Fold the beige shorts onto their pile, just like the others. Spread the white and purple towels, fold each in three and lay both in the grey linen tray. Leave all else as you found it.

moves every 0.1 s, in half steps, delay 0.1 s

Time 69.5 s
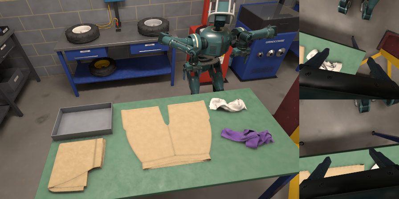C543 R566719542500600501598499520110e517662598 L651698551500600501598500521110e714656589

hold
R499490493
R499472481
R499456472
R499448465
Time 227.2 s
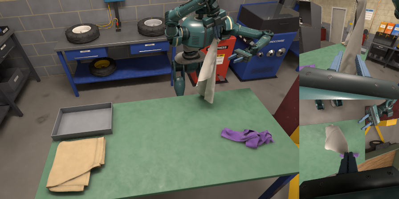C543 R585618502534594498592467521002e525608550 L624669520415500448448500585037e720672605

hold
hold
hold
hold
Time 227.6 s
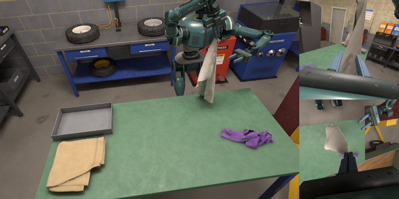C543 R585618502534594498592467521002e525608550 L624670520415500448448500585037e720672605

hold
hold
hold
hold
hold
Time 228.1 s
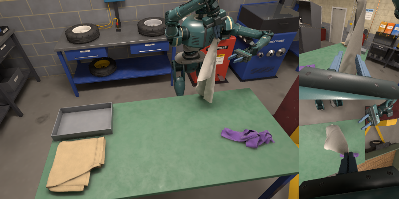C543 R585618502534594498592467521002e525608550 L624670520415500448448500585037e720672605

hold
hold
hold
hold
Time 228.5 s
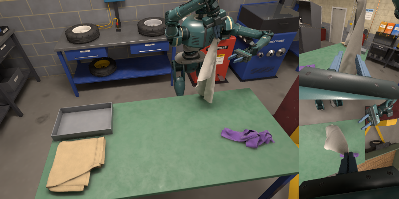C543 R585618502534594498592467521002e525608550 L624670520415500448448500585037e720672605

hold
hold
hold
hold
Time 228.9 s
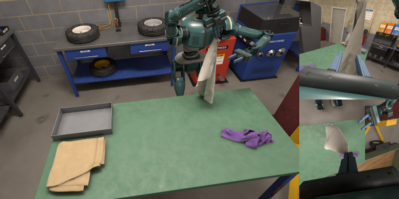C543 R585618502534594498592467521002e525608550 L624670520415500448448500585037e720672605

hold
hold
hold
hold
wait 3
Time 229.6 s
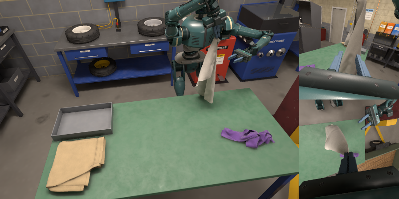C543 R585618502534594498592467521002e525608550 L624670520415500448448500585037e720672605

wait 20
R502504501498496499500 L505504507500498500500
R503510499496492500500e492498502 L510508515500494500500
R504514500496492500500 L514510517500492500500
R506514501496492500500 L514510519500494500500
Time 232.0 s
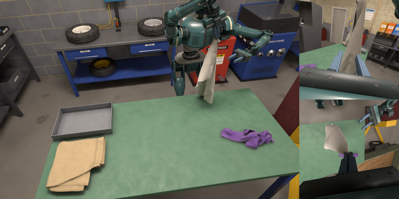C543 R586619502534594498592467523002e525608551 L624670521415500447447500585037e720672608

R505516498497490501500 L514512519500494500500
R505518498497488501500 L516512520500492500500
R509520500496486500500 L517514523500492500500
R511520501494488499500 L518516521500492500500
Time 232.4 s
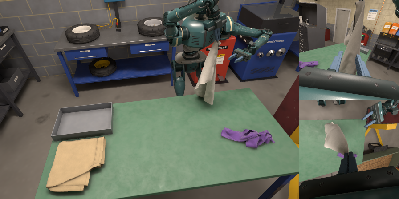C543 R587623501534594498589468531002e523609550 L628673526419500441441500581037e722673615

R512522500496488500500 L518518521500490500500
R512524500496486500500 L520520522500490500500
R514526499494484499500 L521522521500490500500
R514526499493484501500 L522522519500490500500
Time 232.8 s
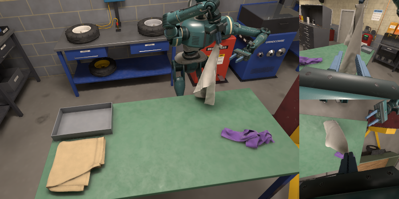C543 R590628502534594498586470541002e522611548 L632677531423500436436500577037e723675624

R517528498495484502500 L522524519500490500500
R519530499496484500500e500506496 L523526517500488500500
R521534500494484499500e498508495 L523528517500488500500
R521534500493484501500 L523532517499488502500
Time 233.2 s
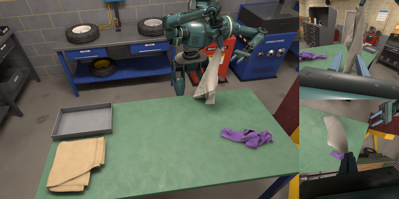C543 R593634501534594498580472553002e521613547 L637682535429500430430500571037e722679633

R525536500493484501500 L522536514501488503500
R530538499493484501500 L525538514502486501500
R530542499493484501500 L525540514500486500500
R532542500494482499500 L523540513500488500500
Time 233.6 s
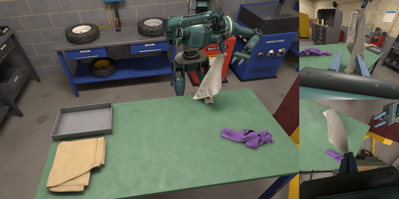C543 R599643501534594497573475563002e522616544 L642689539436500423423500564037e718685643

R535540499494482499500 L523540513501488498500
R537538500495484502500e524510490 L522540510501486498500
R537536500495484502500e524508493 L519536506500486500500
R537532500494484499500 L518532505500488500500
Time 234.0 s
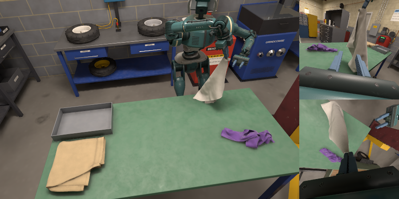C543 R605651501534594498565478573002e526619541 L646697541442500418418500558037e712692653

R537530500496488500500 L514530503500490500500
R537528500497494501500 L513528501500492500500
R538526501498496499500 L515526502502494501500
R538526501498496499500 L512524502500496500500
